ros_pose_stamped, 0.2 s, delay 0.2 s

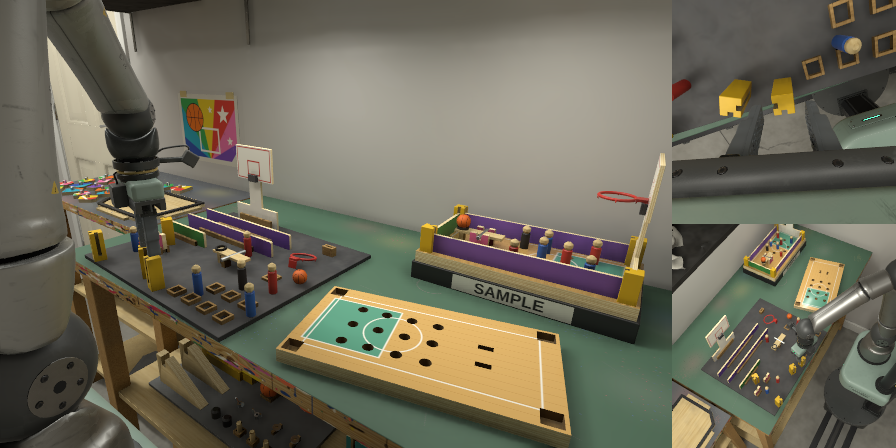R 306 260 946, 0 0 -100, -27 -96 0, 42. Base. Camera -36 -403 1221, 76 56 -33, 60 -80 1
pose: {position: {x: 0.3059, y: 0.2600, z: 0.9456}, orientation: {x: 0.990, y: -0.138, z: 0.002, w: 0.000}}
gripper: {position: 0.0418}
base: {forward: 0.0000, left: 0.0000, turn_left: 0.000}

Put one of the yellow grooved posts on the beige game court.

pose: {position: {x: 0.3067, y: 0.2607, z: 0.9123}, orientation: {x: 0.993, y: -0.118, z: 0.001, w: 0.001}}
